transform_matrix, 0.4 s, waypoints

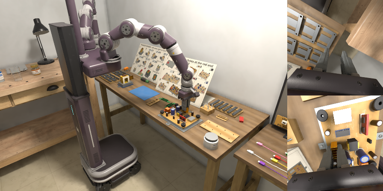R 324 -578 54, 0 0 -100, -100 0 0, 15. L 241 420 158, -1 -1 -100, -30 95 0, 34. Base. Camera -451 -1230 678, 51 72 -47, 80 -60 -5
right matrix: -0.002 -1.000 -0.004 0.324 -1.000 0.002 0.000 -0.578 0.000 0.004 -1.000 0.054; gripper: 0.015
left matrix: -0.953 -0.303 -0.009 0.241 -0.303 0.953 -0.008 0.420 0.011 -0.005 -1.000 0.158; gripper: 0.034
base: 0.000 0.000 0.000

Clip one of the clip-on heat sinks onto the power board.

right matrix: 0.001 -1.000 -0.001 0.324 -1.000 -0.001 -0.002 -0.577 0.002 0.001 -1.000 0.043; gripper: 0.000
left matrix: -0.953 -0.303 -0.009 0.241 -0.303 0.953 -0.007 0.420 0.011 -0.004 -1.000 0.158
